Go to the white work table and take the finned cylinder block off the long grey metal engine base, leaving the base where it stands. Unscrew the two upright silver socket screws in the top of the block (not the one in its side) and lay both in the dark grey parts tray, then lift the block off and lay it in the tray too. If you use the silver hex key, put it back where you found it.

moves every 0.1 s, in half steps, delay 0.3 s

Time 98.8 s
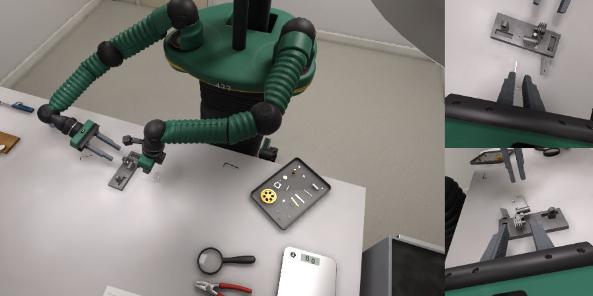C556 R398732397581550469464500407041e397672470 L434728380464593512532500595013e536656376

L536462502510510524500
L518480501
hold
L500498502
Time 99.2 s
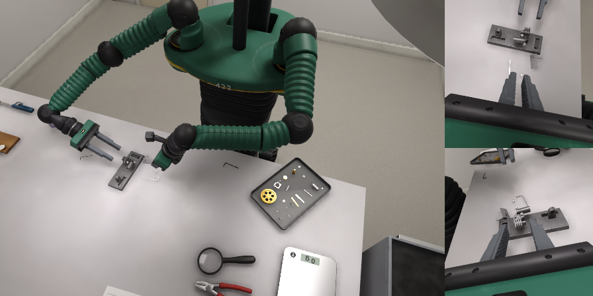C556 R398732398581550469464500407041e397672470 L442719380448583521540501592013e556661374

hold
R504498501
R513506496
R521516494
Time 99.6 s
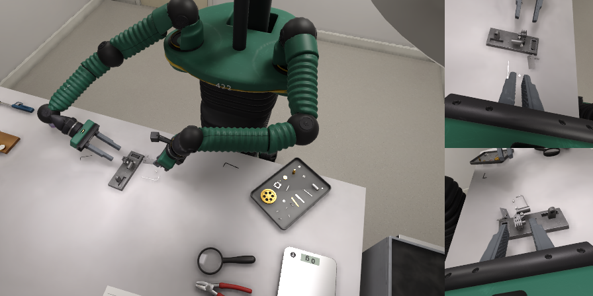C556 R398733398581550469464500407041e397672470 L442718380447582523540500591013e557662374

R526520492
R526518492
R523514494
R519510495
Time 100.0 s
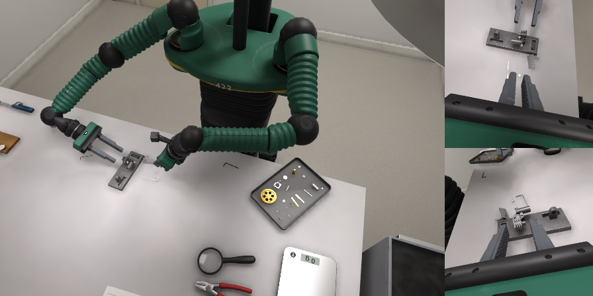C556 R401736396581550469464500407041e398674470 L443718380447582523540500591013e557662374

R517506495
R515504497
R509502497
hold
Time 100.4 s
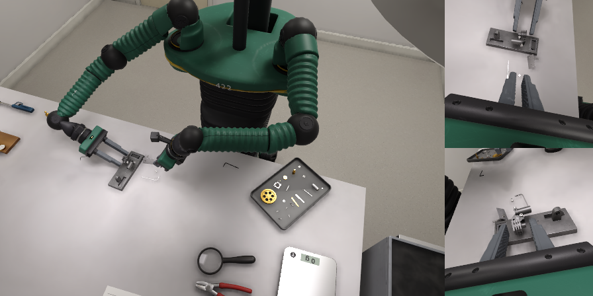C556 R405739395581550469464500407041e399676471 L443718380447582523540500591013e557662374

hold
hold
R504496503500500500494
hold
R502496500500500500494
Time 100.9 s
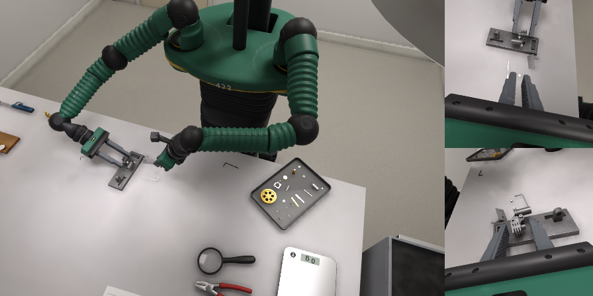C556 R406740394581550469464500407041e399677470 L443718380447582523540500591013e557662374

R502496500
R502496500500500500494
hold
R502496502500500502494
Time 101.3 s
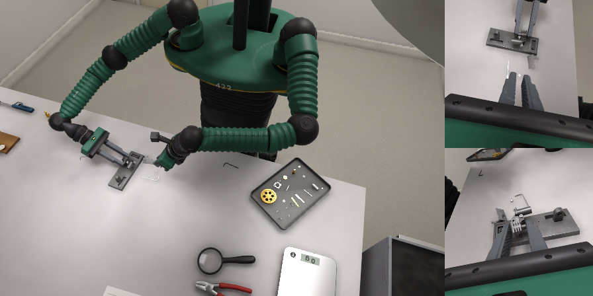C556 R406740394581550469464500407029e399677470 L443718380447582523540500591013e557662374

hold
R502496502500500500494
hold
R502496500502500502500
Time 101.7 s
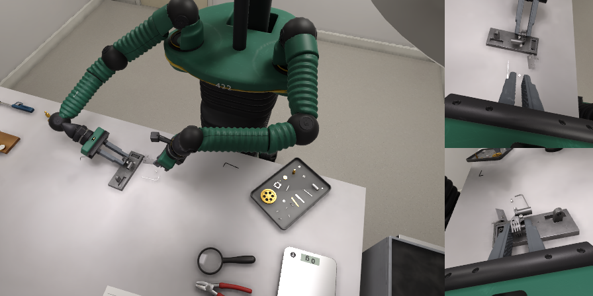C556 R406740394581550469464500407024e399677470 L443718380447582523540500591013e557662374

R502496500503500509500
R504494503505500515500
R502494502507500519500
R502494502507500518500
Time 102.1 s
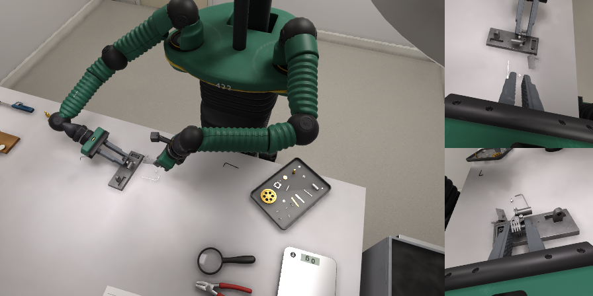C556 R406740394580551469464500407024e399676472 L443718380447582523540500591013e557662374

R502494500505502515500
R502496500504502511500
R504496503
hold
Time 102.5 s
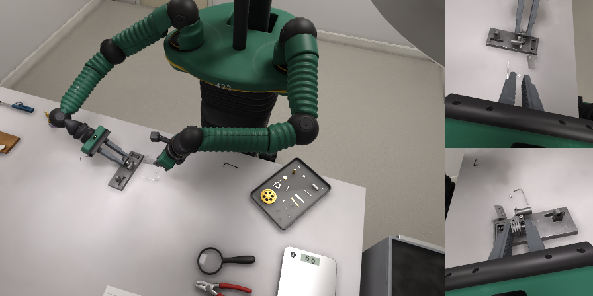C556 R406739394573563472464500407024e397673477 L443718380447582523540500591013e557662374

hold
R502496500
L497498504
L469508513501500504500
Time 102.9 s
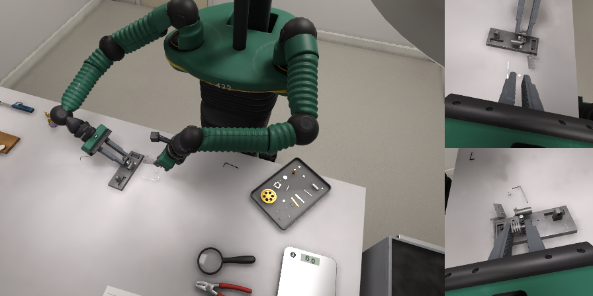C556 R406739394570566472464500407024e396672479 L443718380447582523540500591013e557662374

L439516522504498509500
L422522527504496511500
L418520526504496511500e440526520
L418520528504496511500e437530525
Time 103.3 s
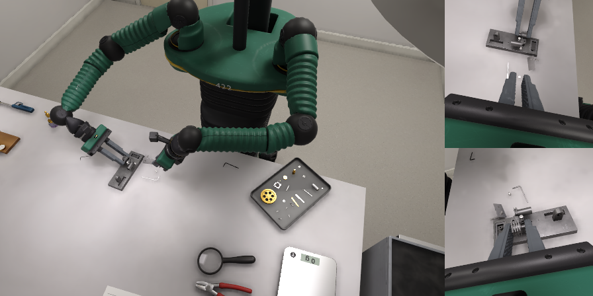C556 R406739394570566473464500407024e396672478 L438720382446581524540500591013e552663375

L420520526504496513500
L422522527504496513500
L427522523502496511500
L448526517501496508500
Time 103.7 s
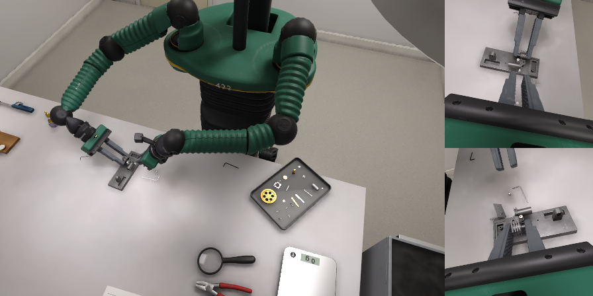C556 R406739394570566473464500407024e396673478 L423724387441576525538499592013e541667378

L474528510
L493522503499498504500
L500514502
L502510500
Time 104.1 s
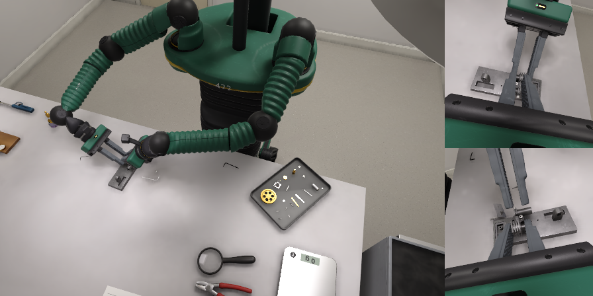C556 R406739394570566473464500407024e396672478 L408730391435572526537499593013e530671384

L502506500
hold
L502498500500500500496
hold
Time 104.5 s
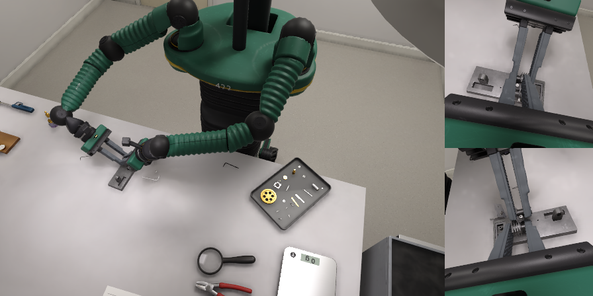C556 R406739394570566473464500407024e396672478 L407735392434571526536500593013e529673386

L502496502500500500497
L504496503500500500497
hold
hold
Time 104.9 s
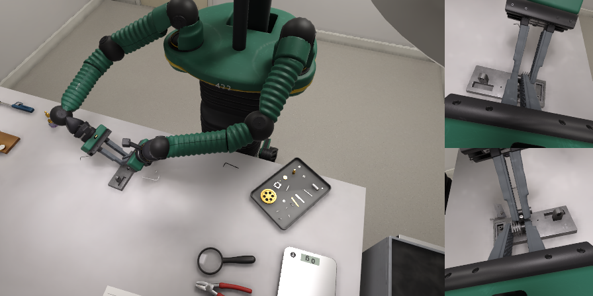C556 R406739394570566473464500407024e396672478 L407735392434571526536500593007e528674386

L502496500500498500500
L502496500500490500504
L502496498500482500500
L502496500500476502500
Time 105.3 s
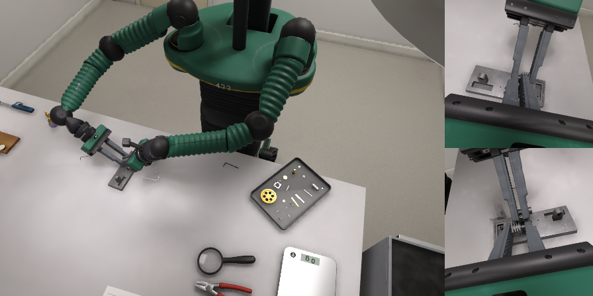C556 R406739394570566473464500407024e396672478 L407735392434571525536500593006e528673386

L502494500500476502500
L502492500500482500500
L502492500500490500500
L502492502500494500500
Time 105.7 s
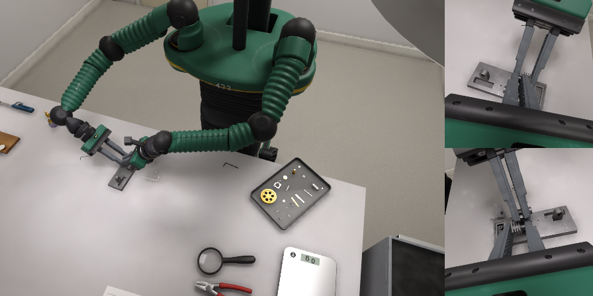C556 R406739394570566473464500407024e396672478 L407735391431570516523500597006e531673384

hold
L504494503
hold
hold
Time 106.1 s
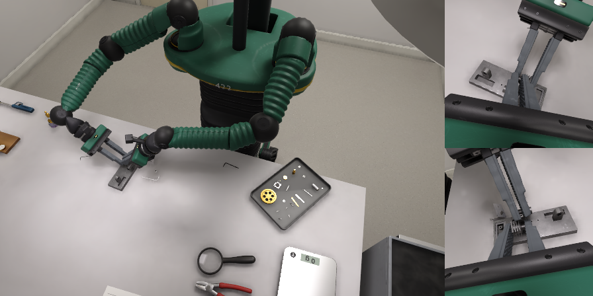C556 R406739394570566473464500407024e396672478 L407734391430571511515500599006e532673384

hold
L502488500
L504478501
L509462497e505492493
L518450493
L540444481503490496500
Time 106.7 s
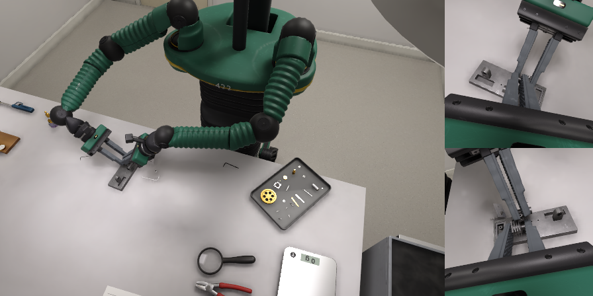C556 R406739394570566473464500407024e396672478 L407733391430571511515500599006e532672383

L565450465506478489500
L595470446509462481500e561484476
L618494432510450475500e568492482
L627506425511442473500e568492486
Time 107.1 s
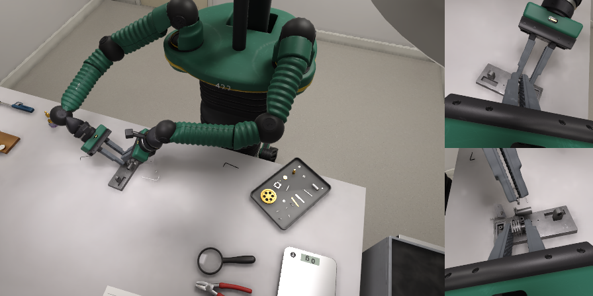C556 R406739394570566473464500407024e396673478 L412723388431572508510499599006e540668379

L629508424511440472500e559486488
L633508428513440472500e554486491
L635508437513440474500e554490495
L638508445512440476500e555494500
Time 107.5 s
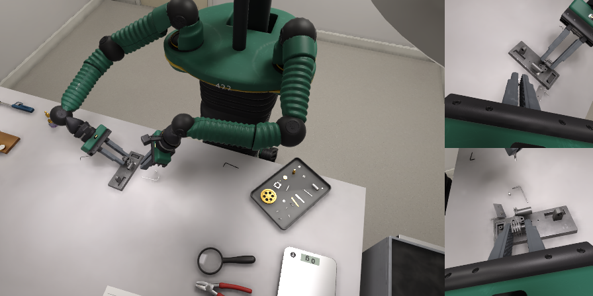C556 R406739394570566473464500407024e396673478 L433722376441580493479493597006e551667376

L640508454512440478500e559496502
L642510466511442482500e564500507
L643510475511442484500e569506514
L643508485511444486500
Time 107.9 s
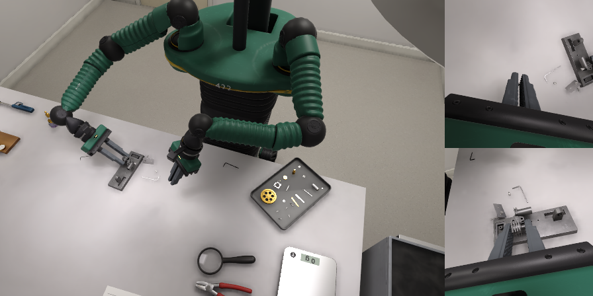C556 R406739394570566473464500407024e396672478 L464724361464591478435492575006e568666375

L643508495510446490500
L642510503508446491500
L638512510507446493500e579516545
L637510516507448495500e580516553
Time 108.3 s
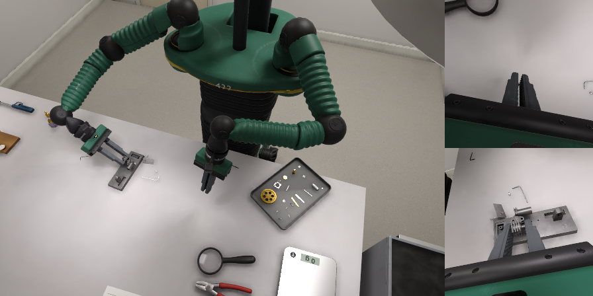C556 R406739394570566473464500407024e396672478 L493726356483595475410495542006e585667380

L637510518507450495500e581514561
L637510518507450495500e577512567
L637510520507450497500e574508574
L634510522507450497500e571504580
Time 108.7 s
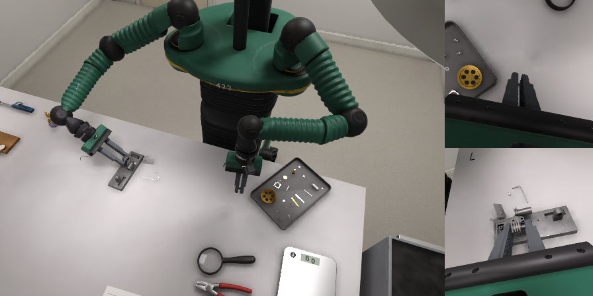C556 R406739394570566473464500407024e396672478 L521728357495597474400497506006e604670391

L626508521507454497500e559500578
L581506514507470497500
L531502508
L506500501
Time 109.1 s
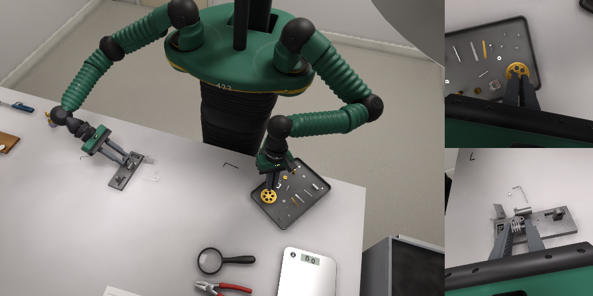C556 R406739394570566473464500407024e396672478 L549730361505598478404498470006e619671408

hold
hold
hold
L509520485498498500508
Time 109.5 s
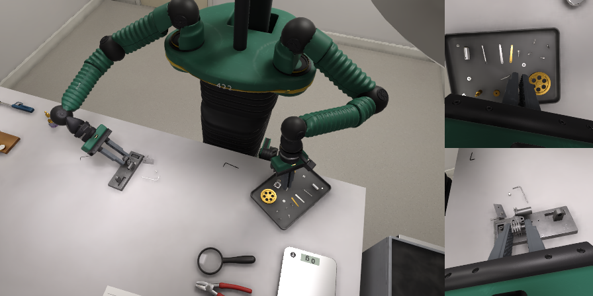C556 R406739394570566473464500407024e396673478 L556731362508598481407500462006e620671410

L513542472
L510548477
L506542491498500502500
L502530500
